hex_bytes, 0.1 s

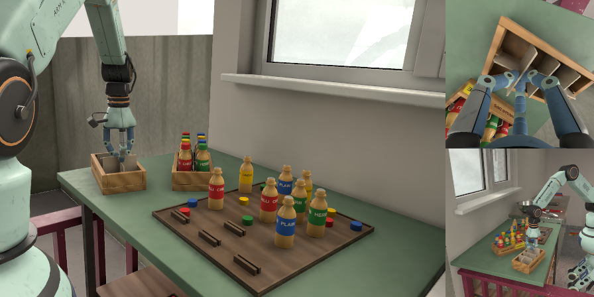R -284 293 944, 1 100 1, -46 0 89, 0, tips 0 -9 146, 6 5 146, -6 5 146. Base. Camera 382, 1 26 97, 100 -6 0

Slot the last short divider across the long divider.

800800800800800800F608007E08028128138067EE813805800800800
